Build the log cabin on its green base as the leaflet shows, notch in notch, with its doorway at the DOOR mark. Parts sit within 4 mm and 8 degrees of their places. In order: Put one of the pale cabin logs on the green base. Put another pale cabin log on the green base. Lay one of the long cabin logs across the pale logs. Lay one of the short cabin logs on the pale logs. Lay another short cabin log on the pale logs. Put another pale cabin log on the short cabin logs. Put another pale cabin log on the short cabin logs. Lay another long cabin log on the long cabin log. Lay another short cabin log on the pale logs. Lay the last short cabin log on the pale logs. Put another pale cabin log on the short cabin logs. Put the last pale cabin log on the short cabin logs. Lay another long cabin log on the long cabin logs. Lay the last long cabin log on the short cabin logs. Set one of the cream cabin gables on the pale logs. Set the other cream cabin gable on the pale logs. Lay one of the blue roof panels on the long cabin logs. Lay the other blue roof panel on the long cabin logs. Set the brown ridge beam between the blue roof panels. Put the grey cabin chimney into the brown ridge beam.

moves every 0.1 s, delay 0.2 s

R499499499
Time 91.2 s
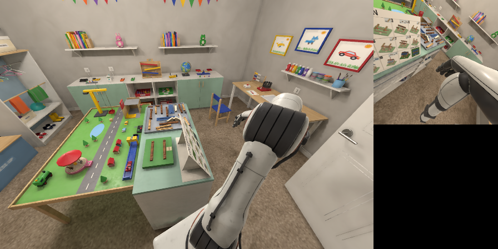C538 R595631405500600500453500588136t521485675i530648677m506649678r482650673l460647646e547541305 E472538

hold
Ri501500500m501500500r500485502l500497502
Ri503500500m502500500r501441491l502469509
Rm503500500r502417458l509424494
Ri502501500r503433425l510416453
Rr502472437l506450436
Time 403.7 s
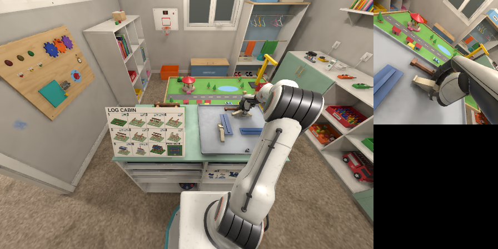C548 R609658429501600500507500600023t521544677i534589678m509589678r486558594l470555585e566550314 E500548

Rt500503499i500499499m500499499
Rt501511497i499497499m499497498r500500497l500500498
Rt502519495i499495498m499495497r500500496l501500496
Rt502519495i498493498m499492497r500500496
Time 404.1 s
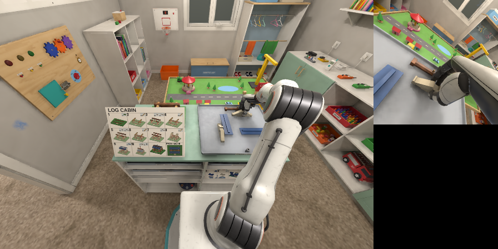C548 R609658429501600500507500600020t521544677i534585678m509585678r486558594l470555585e566550314 E500548

Ri498491498r499500496l501501496
Rt501517495m500491497r499500496l501501496
Ri499491497r500501496
Rr500501496l500501497
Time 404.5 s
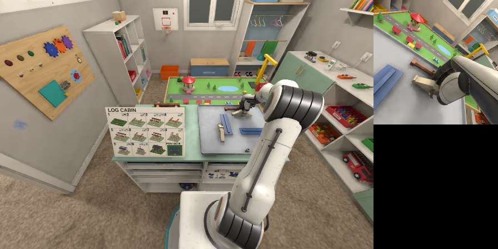C548 R609658429501600500507500600017t522548677i533586678m508586678r486557589l470556580e566550314 E500548

R499498499r500501496l500501497
R499491499
R500484499r500501497l500501497
R500481499
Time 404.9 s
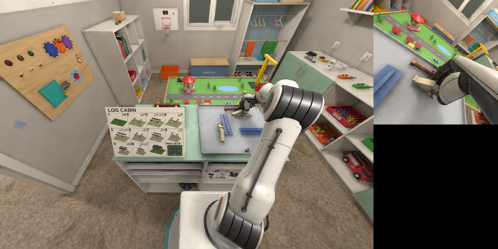C548 R609658429501600500507500600017t522548677i534586678m509586678r486558584l470557576e566550314 E500548

R499483499r499502498l500501498
R499489499
hold
Rr500502499
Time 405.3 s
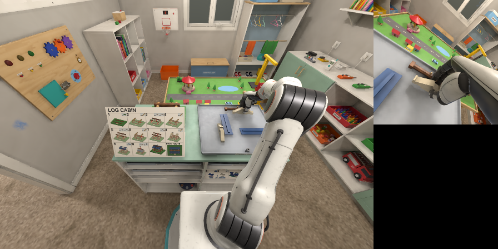C548 R609652429501600500507500600017t522548677i534586678m509586678r486559581l469558573e565548312 E500548

hold
hold
R500495499e500497500
R500489499e500491500
R500483499e500484500
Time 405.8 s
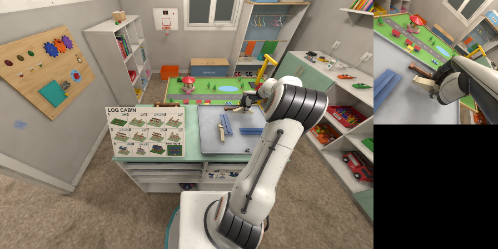C548 R609651429501600500507500600017t522548677i534586678m509586678r486561580l469559572e565548312 E500548

R500478499e500480500
R500473499e499478499
R499474499e499479499
R499477499e500480500
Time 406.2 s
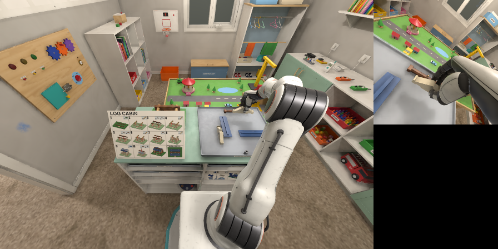C548 R609650429501600500507500600017t522548677i534586678m509586678r486561580l469559572e565549312 E500548

R499480500e500481501
R500479500e500480501
R500478499e500479500
R500477499e500479500
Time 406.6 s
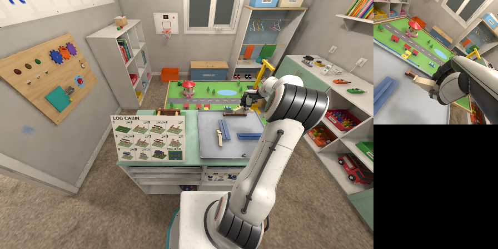C548 R609649430501600500507500600017t522548677i534586678m509586678r486561580l469559572e565549311 E500548

R499478499e500480500
R499479499e500480500
R499479499e500480500
R500480499e500480500
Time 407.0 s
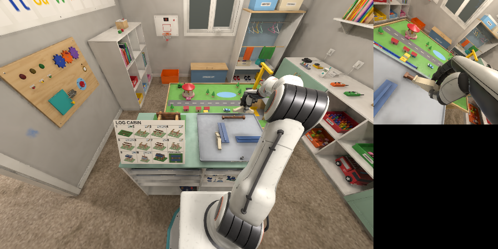C548 R609649429501600500507500600017t522548677i534586678m509586678r486561580l469559572e565549311 E500548

R500480499e500480500
R500483499e501481501
R499488499e501485501
hold
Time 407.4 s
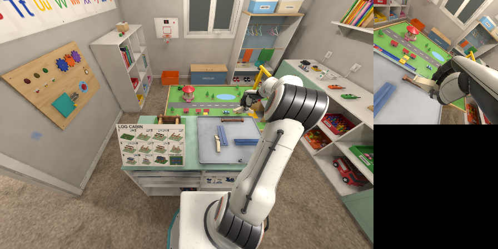C548 R609650430501600500507500600017t522548677i534586678m509586678r486561580l469559572e565549311 E500548

hold
hold
hold
hold
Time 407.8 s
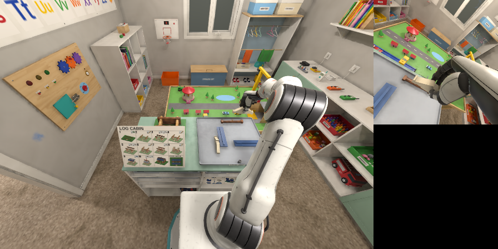C548 R609651429501600500507500600017t522548677i534586678m509586678r486561580l469559572e565548312 E500548

R487500498501497500500
R473501498501493500500
R459502498501488500500
R451503498501486500500
R447504498501485500500
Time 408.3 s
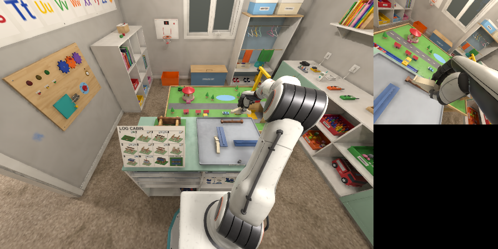C548 R603652429501600501501499600017t522548677i534586678m509586678r486561580l469559572e563547311 E500548

R446503498501485501500
R447504497501485501500
R447505497501485502500
R447504498501485502500
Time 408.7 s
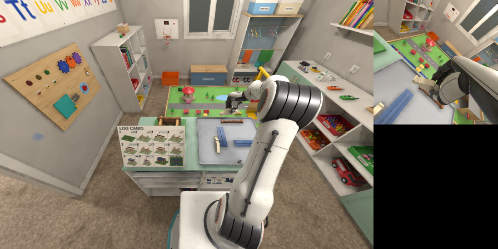C548 R584653429501600502482498598017t522548677i534586678m509586678r486561580l469559572e557544310 E500548

R447504498501485502500
R448503498501485502500
R447504498501485501500
R447505498500485502500
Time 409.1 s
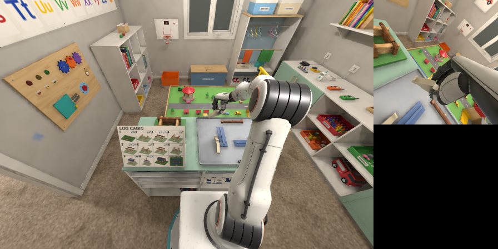C548 R557656429500600504457496590017t522548677i534586678m509586678r486561580l469559572e552543311 E500548

R448504498500485502500
R448504498501485502500
R448504498501485502500
R449504498501485502500
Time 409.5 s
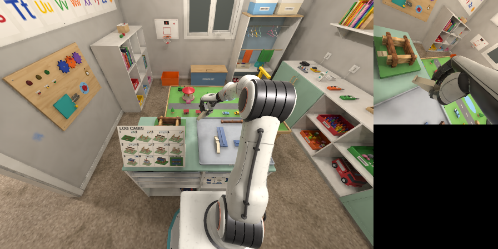C548 R534658429498600505438495578017t521548677i534586678m509586678r486561580l469559572e546545314 E500548

R448503498501485502500
R447504499501486502500
R447504499501485502500
R448504498500485503500
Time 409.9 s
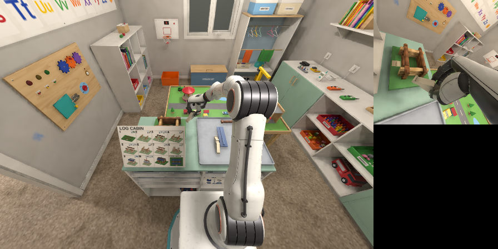C548 R514660429496600505423494564017t522548677i534586678m509586678r486561580l469559572e540548318 E500548

R449504498500486503500
R449504499501485502500t501516495m499491495
R448504499501485502500
R448504499500485502500
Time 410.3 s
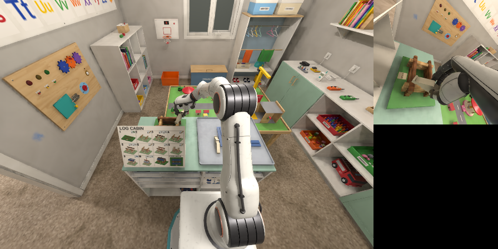C548 R487663428493600504410492542017t521548677i534586678m509586678r486561580l469559572e532554324 E500548

R448504498500485503500
R450504498501486503500
R452504499501487502500
R464508499500490502500
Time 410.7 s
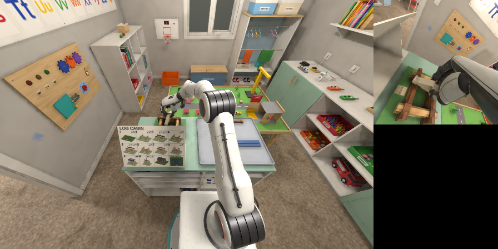C548 R464665428491600503403490520017t521547677i534586678m508585677r486561580l469559572e523564332 E500548

R478511499500494502500
R492508500501497502500
hold
R501498499
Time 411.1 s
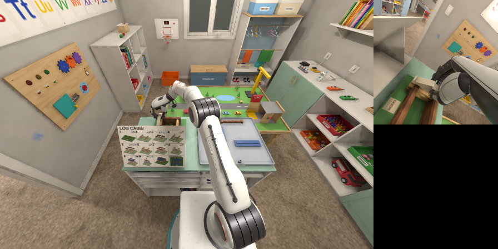C548 R447669428489599501401489504017t521547677i534586678m508585677r486561580l469559572e516575337 E500548

hold
hold
hold
R503498499
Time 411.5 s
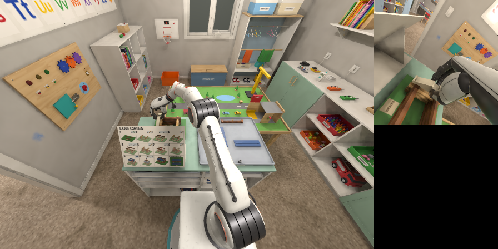C548 R446670428488599502401488503017t521547677i534586678m508585677r486561580l469559572e516576337 E500548

hold
hold
Rt500517495m500492497
R502498499
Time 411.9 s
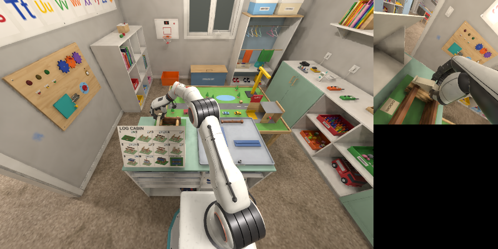C548 R447670428488599502401488503017t521547677i534586678m508585677r486561580l469559572e516576337 E500548

hold
R501500499499500500500
R501505499498499500500
R501508499
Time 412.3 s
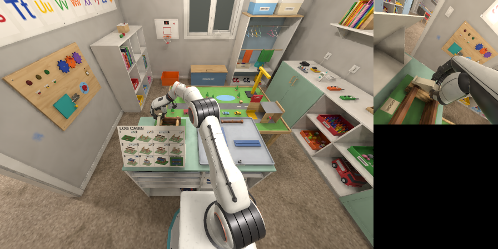C548 R447670428488599502401488503017t521548677i534585678m509586678r486561580l469559572e516575337 E500548

R502507499
R502503499
hold
R502500499
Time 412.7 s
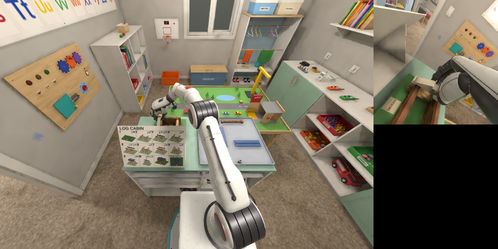C548 R447673428488599500401488503017t521548677i534585678m509586678r486561580l469559572e516578339 E500548

R503499499500500499500
R502499499500500497500
R499500499500499495500
R497501499500500493500
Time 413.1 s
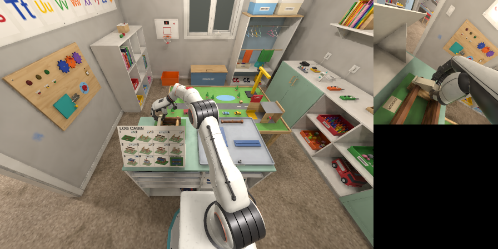C548 R448674428489599500401489503017t521548677i534585678m509586678r486561580l469559572e516578339 E500548

R497501498500500492500
R498499499500500494500
R499499499
hold
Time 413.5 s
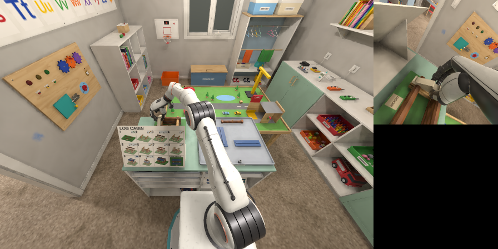C548 R447674428499600499400499502017t521548677i534585678m509586678r486561580l469559572e513580339 E500548

hold
Rt501508498i499496499m500496499
Rt501500500i500499500m500499500
Rt500499500i500501500m500501500
Rt500499500i500502500m500502500
Rt500499500i500503500m500503500
Rt500498500i500503500m500503500
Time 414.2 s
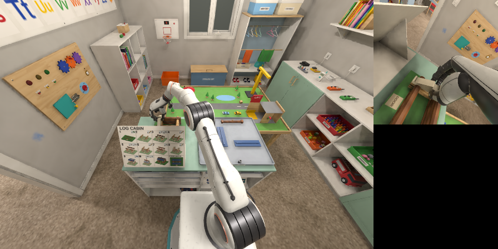C548 R447674428500600499400500502020t521545677i534587678m509587678r486561580l469559572e512581339 E500548

R501499499t500494500i500505500m500505500r500497504l501498504
Rr500498504l500498505
Rt500497500r500497509l501497505
Rl501499506
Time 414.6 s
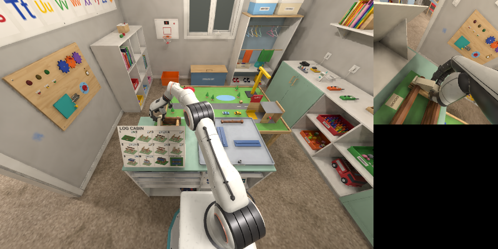C548 R447675428500600499400500502027t521542677i534590678m509591678r486560581l469558573e512581339 E500548

Rr500500505l501499505
Rr500500503l500500505
Rr500500503
hold
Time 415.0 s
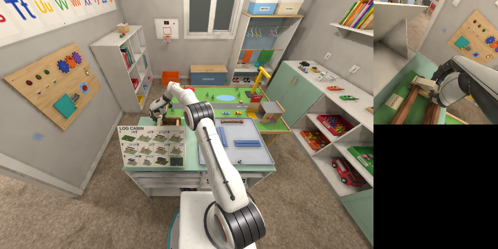C548 R447675428500600499400500502032t521539677i534593678m509593678r486558590l470555582e512581339 E500548

R501493499r500499502l501500501
R501482499
R506473497
R513471495
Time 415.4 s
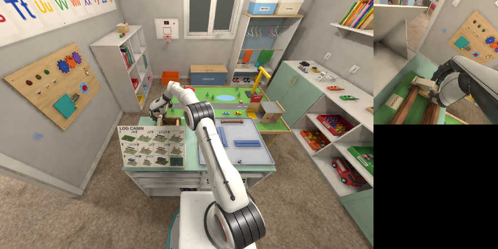C548 R447673428500600499400500502032t521539677i534593678m509593678r486557593l470555584e512580339 E500548

R524479490
R536490486
R545500484
R547506483
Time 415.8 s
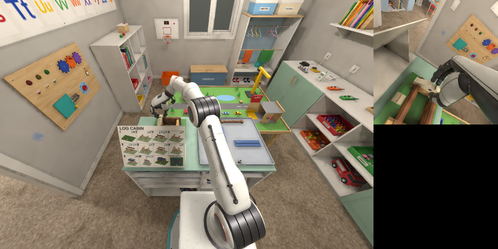C548 R454663425500600500400500502032t521539677i534593678m509593678r486557594l470555585e515572335 E500548

R548509481
R549509481
R550509482
R549509482
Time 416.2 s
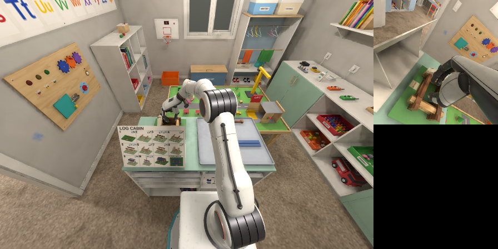C548 R474666418500600500400500503032t521539677i534593678m509593678r486557594l470555585e524561329 E500548

R548510481
R548510482
R549509482
R549509482
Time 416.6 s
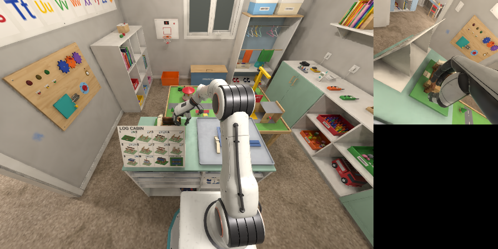C548 R495670410499600500400499503032t521539677i534593678m509593678r486557594l470555585e533554325 E500548

R548509482
R547510482
R549510482500499499500
R549510482
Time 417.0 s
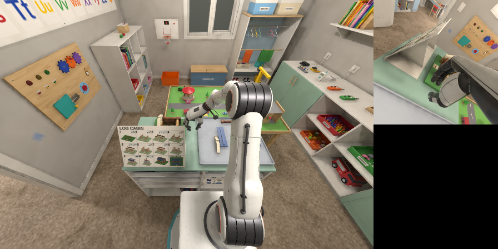C548 R516674402499600500400499503032t521539677i534593678m509593678r486557594l470555585e542551322 E500548

R548509482
R549510481
R548510482
R547510482
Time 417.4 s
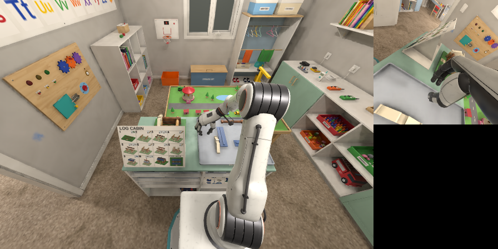C548 R534678395499600501400499502032t521539677i534593678m509593678r486557594l470555585e551550320 E500548

R542509484
R533507487
R520504492
R509501497
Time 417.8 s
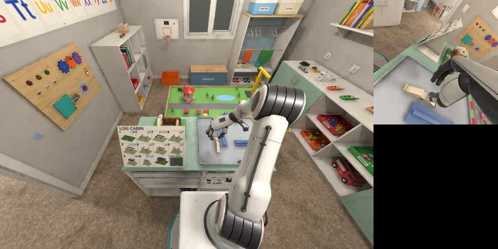C548 R556682387499600501400499502032t521539677i534593678m509593678r486557594l470555585e559551318 E500548

hold
hold
hold
hold
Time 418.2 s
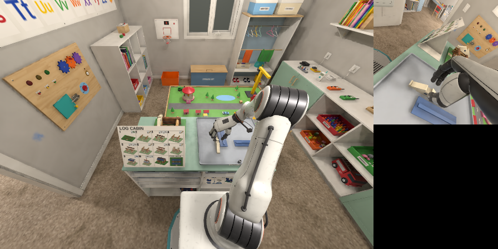C548 R559683386500600500400500502032t521539677i534593678m509593678r486557594l470555585e562552318 E500548

hold
R499500499
hold
R499500499
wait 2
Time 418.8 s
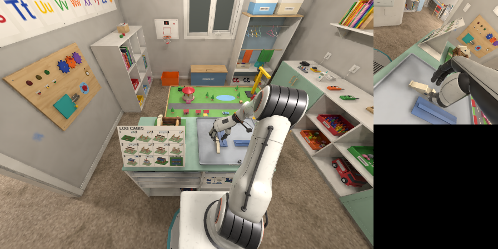C548 R559683386500600500400500502032t521539677i534593678m509593678r486557594l470555585e562552318 E500548

R500508499
R500517499
R500520499
R500518499501499500500
R500517498
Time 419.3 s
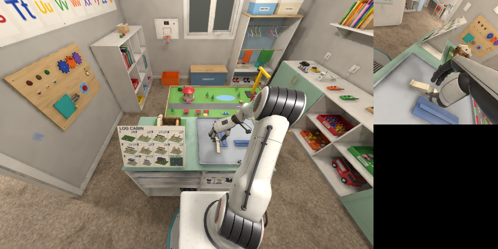C548 R559687386500600500400500502032t521539677i534593678m509593678r486557594l470555585e562554320 E500548

R500514499
R500508499
hold
hold
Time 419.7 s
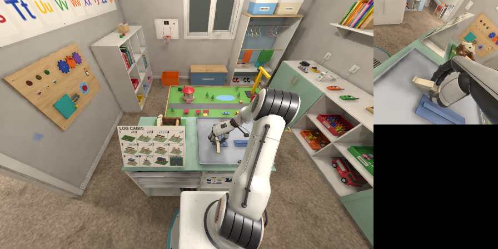C548 R559694386500600500400500501032t521539677i534593678m509593678r486557594l470555585e564557324 E500548

Rt500504500i500497500m500497500
Rt500507500i500495500m500495500
Ri500495500m500495500
Rt500506500i500495500m500495500
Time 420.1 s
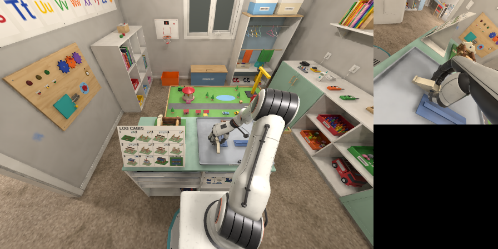C548 R559696386500600501400500501031t521540677i534592678m509592678r486557594l470555585e564558324 E500548

Rt500506500i500495500m500495500
Rt500501500i500498500m500498500
Rt501508497i499497498m500497498r500500499l500500499
Rt502515495i499494498m499495497r500500496l500500496
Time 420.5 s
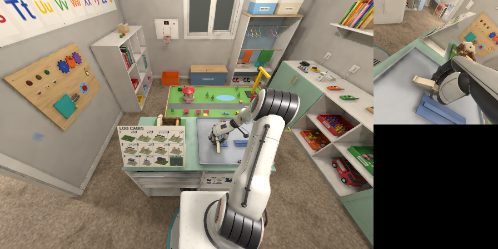C548 R559696386500600501400500501019t521546678i534586679m509586679r486557594l470555585e564558324 E500548

Rt502520493i499492497m499492496l501500496
Rt502518495r500500496l501501496
R499498500i498491497r500500496l501501496
R494491502r500500496
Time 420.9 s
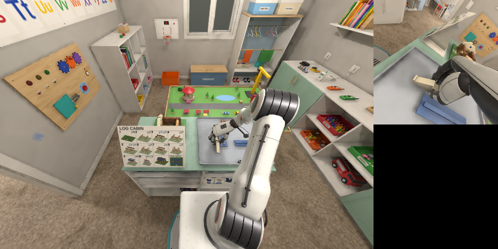C548 R559696386500600501400500501017t521548676i534586678m509586678r486557590l470555581e564558324 E500548

R486484506r500501496l500501497
R474482512500500499500r500501496l500501497
R463483518500500498500
R458483521500500498500t501517495r499501497l500501497
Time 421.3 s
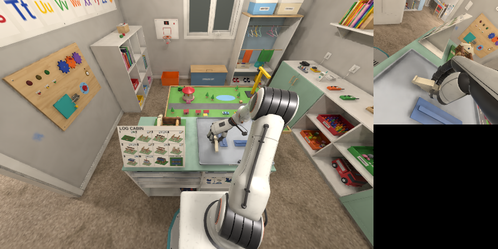C548 R555691388500600501400500501017t521548677i533586678m509586678r486557585l470557576e562556323 E500548

R457483521500501498500
R458483520
R458483521501500499500r500502499l500501499
R458484521501500499500
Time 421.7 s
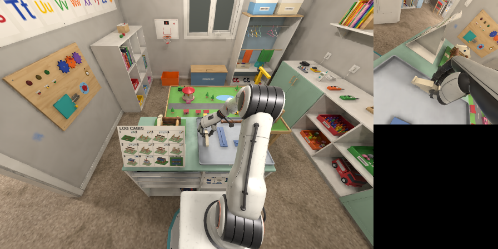C548 R539685396504600500400504502017t521548677i533586678m509586678r486558581l469558573e552554324 E500548

R458484521501500499500
R458483521501500499500r499502499
R458483521501501499500
R458483521501501499500
